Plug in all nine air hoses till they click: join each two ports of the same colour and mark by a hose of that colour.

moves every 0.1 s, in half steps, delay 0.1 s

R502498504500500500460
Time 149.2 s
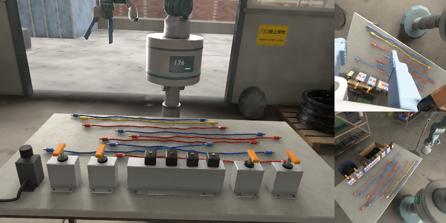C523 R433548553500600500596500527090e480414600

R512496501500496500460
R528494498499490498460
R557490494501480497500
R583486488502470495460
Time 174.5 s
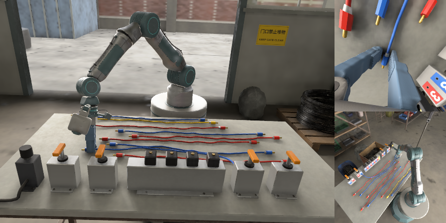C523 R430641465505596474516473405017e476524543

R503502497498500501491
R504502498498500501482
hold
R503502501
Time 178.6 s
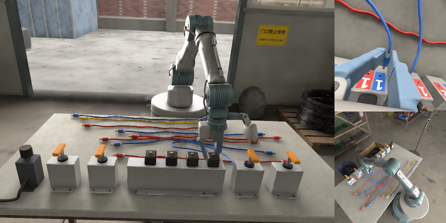C523 R548632443505600500600495501013e533523527

hold
hold
R498496490
R497496479
R496496473
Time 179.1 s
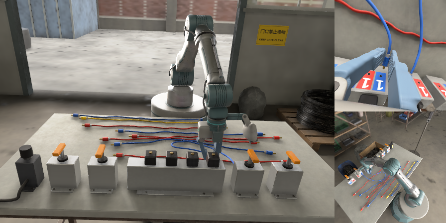C523 R548632441505600500600495501013e533525526

R499496474
R498496477
R499496478
R498498481
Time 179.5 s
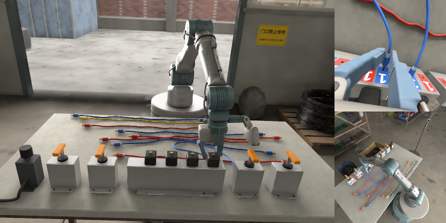C523 R548631436505600500600495501013e533528522

R499498483498500501500
hold
hold
R499496494
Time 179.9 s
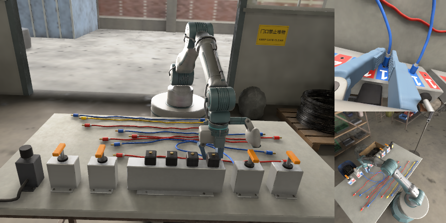C523 R548631434505600500600495501013e533530521

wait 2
R499498487
R500498480
R499498474496500500500
R499498470
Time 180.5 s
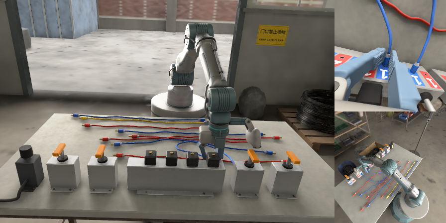C523 R548631434505600501600495500013e533532520

R499498470
hold
hold
R499498489496500500500
R500498500500500500500
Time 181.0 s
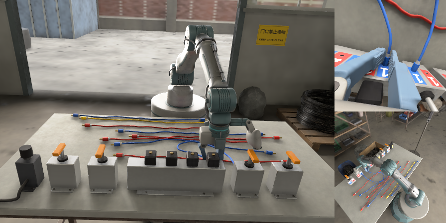C523 R548631432505600501600495500013e533533519

R499498503
R499498503500500500510
R500498500500500500503
R499496503
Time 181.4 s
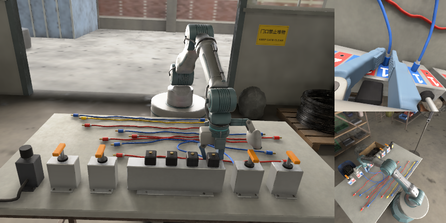C523 R548632432505600501600495500019e533532520

R499480507500496500500
R501462511499490498500
R514446516498480496500
R530446522500470496506
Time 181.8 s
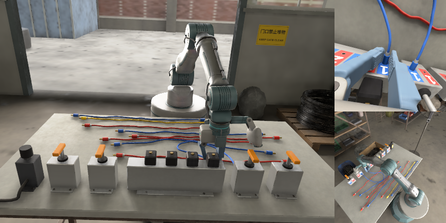C523 R548627433505600501600495504016e533529522

R549462526502464495500
R562486524502462495500
R566500525502460495500
R569500526502460495500
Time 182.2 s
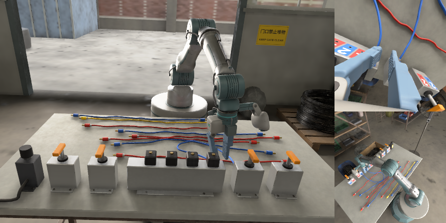C523 R558622438508600503595491529022e537526525

R569500526501460493500
R568500524501462493500
R565502523504462494500
R566500525505460496500
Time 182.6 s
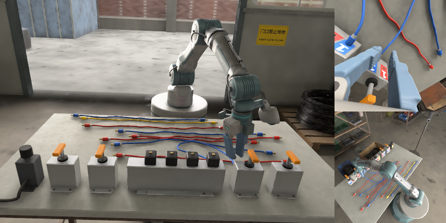C523 R572622442511599507583487554022e543527525

R567502526505460496500
R566500525504460494500
R566500525504462494500
R566500525505462496500
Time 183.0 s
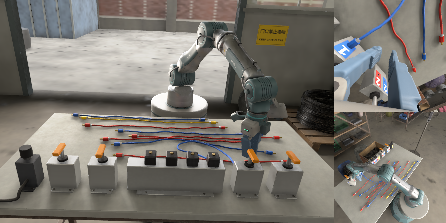C523 R586623447511599513565483574022e550530525

R566500525505462496500
R566500525505460496500
R565500525505460496500
R565502525505462497500
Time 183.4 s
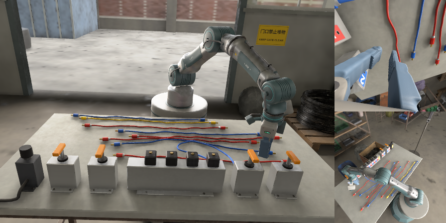C523 R599623452509598519542479589022e558535524

R565506525505462497500
R562514524506462499500
R561524527506462499500
R558530526506464499500
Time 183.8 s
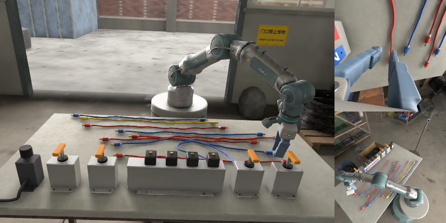C523 R613626457504597524516475595022e567544522

R545528521504470498500
R528520513502480499500
R510508508502490499500
hold
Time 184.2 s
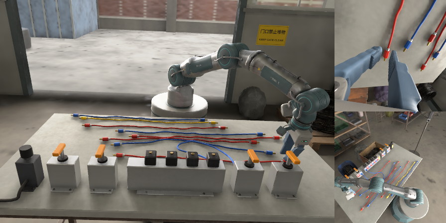C523 R621631460499596527498473596022e572550522

hold
hold
hold
R498510505
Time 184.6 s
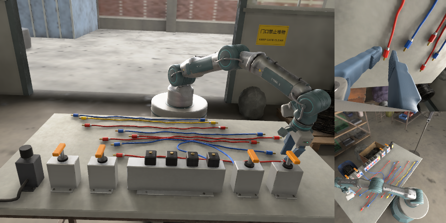C523 R621631460499596528498472596022e572550521

R496522511500502500500
R496534515
R496534515
R497532512
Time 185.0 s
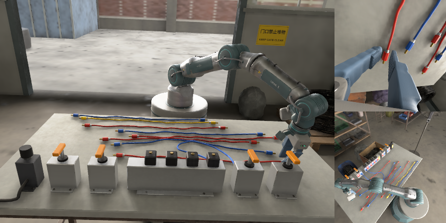C523 R621638462499596528499472596022e572550522

R498526510
hold
R498506505500500500496
hold
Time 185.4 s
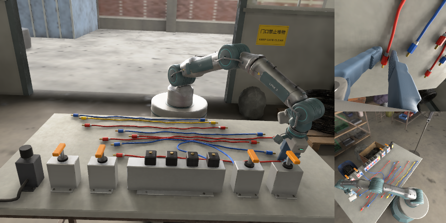C523 R621640463499596527499473596021e572550522

hold
hold
hold
R498502505500500500491
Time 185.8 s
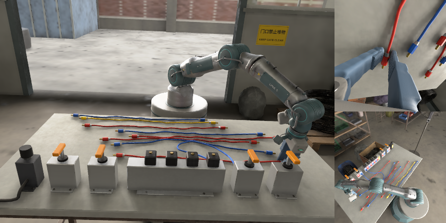C523 R621641463499596527499473596017e572550522

R498502505500500500491
R498502505502500499493
R498502505502500499493
R498502505500500500494
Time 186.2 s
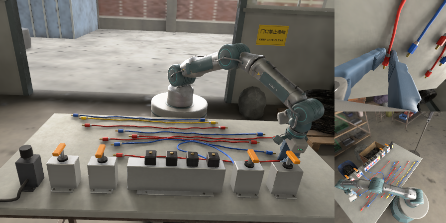C523 R621641463500596528499472596013e572550522

hold
hold
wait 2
R497484503500506500500
R497464503500512500500
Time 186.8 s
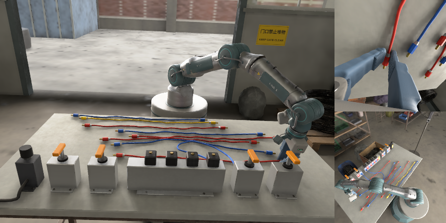C523 R621641463500596527499473596013e572549522

R496434500496522500500
R494420496494532501500
R488434492494538501500
R482460490494538501500
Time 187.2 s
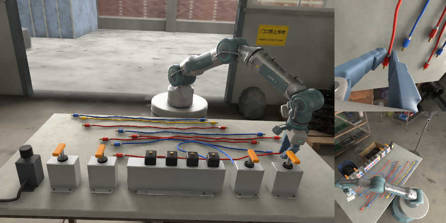C523 R620629463504597524516476596013e568540526

R479484488494538501500
R479490488493540503500
R476494487493540503500
R476492487493540503500
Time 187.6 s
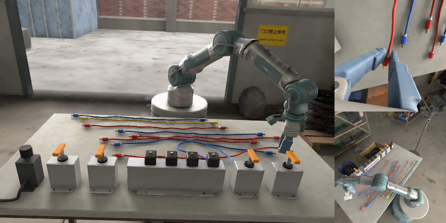C523 R616626460508598518542480589013e565535528

R476492487493540503500
R476492487493540503500
R476494487494540505500
R476494487495540504500
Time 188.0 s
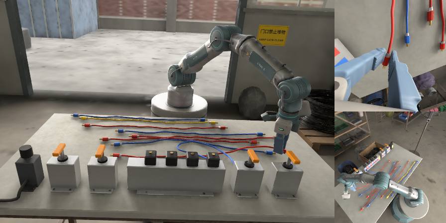C523 R612625457510599511565485574013e562531529

R476494487495538504500
R474492488495538504500
R474492488494540507500
R474492488496540506500
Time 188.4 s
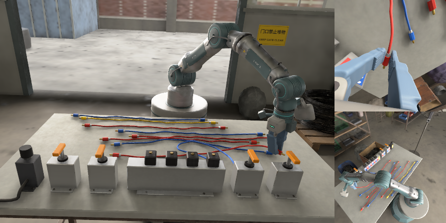C523 R607624454509599506584489554013e560529530

R476492487496540506500
R476494487496540506500
R474496488497538508500
R475500485499538507500
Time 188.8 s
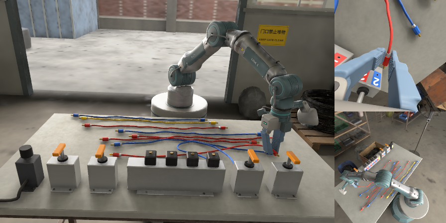C523 R603624450505600501596495528013e558528530

R479514479499536507500
R485530472498530505500
R492538473500520504500
R495534476499514503500
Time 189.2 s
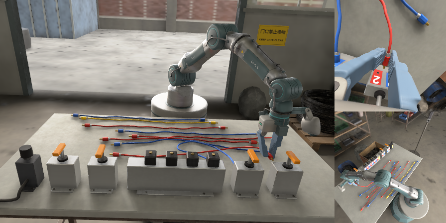C523 R599628445501600500600499506013e559534526

R499520487
hold
hold
hold
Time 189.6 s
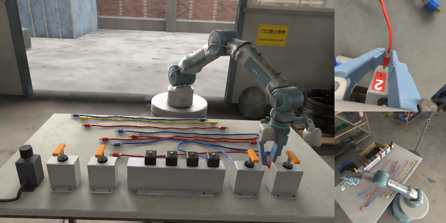C523 R599632443500600500600500501013e560536524

hold
R498496490
R495496480
R494496472
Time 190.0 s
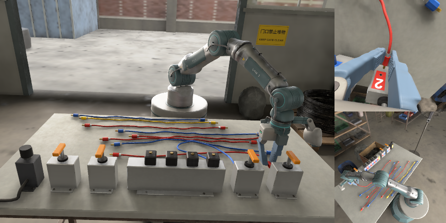C523 R599632441500600500600500501013e560538523

R495498474
R498496477
R497496479
R498496481497502499500
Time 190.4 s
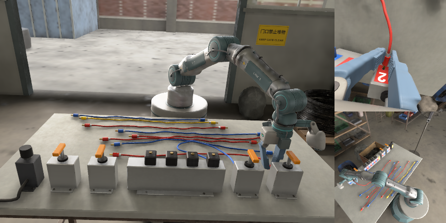C523 R599632436500600500600500501013e560543520

R498498481
hold
hold
R498498492
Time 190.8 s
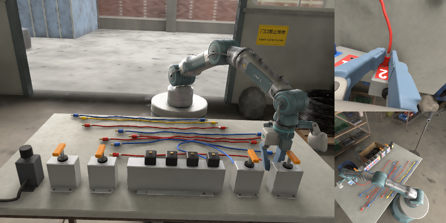C523 R599632434500600500600500500013e560545518

hold
hold
R498498486
R499498478
R499498474496498500500
